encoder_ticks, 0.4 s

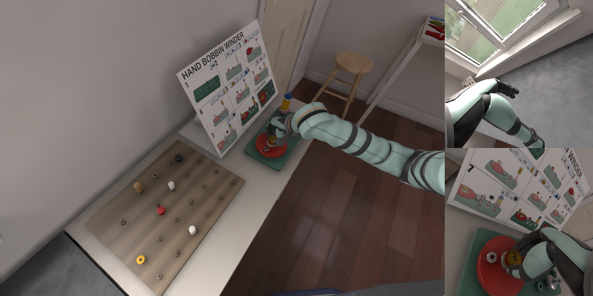R joints -28 27 40 127 48 -105 86, 185 -581 60, 1 0 -100, 26 -97 0, 22, tips 11 22 104, 20 56 105, 5 55 104. L joints 68 -15 26 106 43 -162 57, 537 159 319, 0 0 -100, -100 0 0, 81, tips 13 10 103, 18 -89 104, 3 -90 105. Torso joints 266. Base. Camera 402 -136 612, -7 -60 -79, -100 8 3
1726,2356,2500,3496,2594,854,3026,22,11,22,104,20,56,105,5,55,104,2820,1875,2339,3255,2533,208,2691,81,13,10,103,18,-89,104,3,-90,105,266,0,0,2048

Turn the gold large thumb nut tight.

1855,2297,2511,3479,2561,608,3232,7,17,53,91,18,42,100,5,44,100,2820,1876,2338,3254,2532,209,2691,81,13,10,103,18,-89,104,3,-90,105,266,0,0,2048
